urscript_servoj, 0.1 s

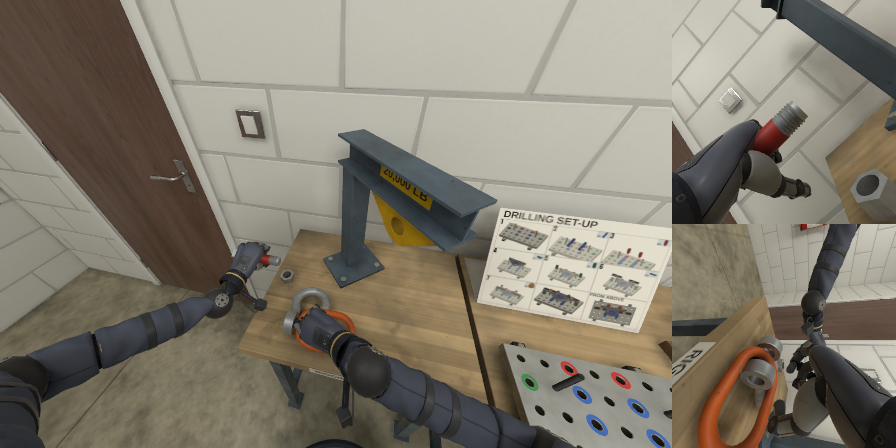R joints 21 20 -68 122 -6 -58 -16, 409 75 80, 71 1 -70, 10 99 12, 27, tips 17 18 106, 17 76 107, 6 44 75, -10 40 66, -21 39 60. L joints 29 57 -63 96 109 35 -56, 622 285 97, 81 -6 -59, -56 23 -80, 16, tips 26 -7 127, 20 -39 66, 5 -37 67, -10 -31 67, -20 -30 67. Torso joints 744. Base. Camera 136 9 645, 76 7 -64, 10 -100 0
servoj([0.3688, 0.3532, -1.1861, 2.1253, -0.0967, -1.0064, -0.2807]) # right
rq_move(184) # right
set_thumb([0.017, 0.018, 0.106]) # right
set_index([0.017, 0.076, 0.107]) # right
set_middle([0.006, 0.044, 0.075]) # right
set_ring([-0.010, 0.040, 0.066]) # right
set_little([-0.021, 0.039, 0.060]) # right
servoj([0.5142, 0.9967, -1.1009, 1.6669, 1.8946, 0.6116, -0.9722]) # left
rq_move(211) # left
set_thumb([0.026, -0.007, 0.127]) # left
set_index([0.020, -0.039, 0.066]) # left
set_middle([0.005, -0.037, 0.067]) # left
set_ring([-0.010, -0.031, 0.067]) # left
set_little([-0.020, -0.030, 0.067]) # left
set_torso([0.744])
set_base([0.000, 0.000, 0.0000])

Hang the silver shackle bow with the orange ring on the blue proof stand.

servoj([0.3347, 0.2293, -1.2665, 2.0499, -0.3069, -1.1217, -0.3140]) # right
servoj([0.5185, 1.0043, -1.1012, 1.6819, 1.9299, 0.6030, -1.0032]) # left
rq_move(217) # left
set_thumb([0.027, -0.010, 0.127]) # left
set_index([0.020, -0.041, 0.059]) # left
set_middle([0.005, -0.039, 0.058]) # left
set_ring([-0.010, -0.033, 0.061]) # left
set_little([-0.019, -0.031, 0.061]) # left
set_base([0.000, 0.000, 0.0002])
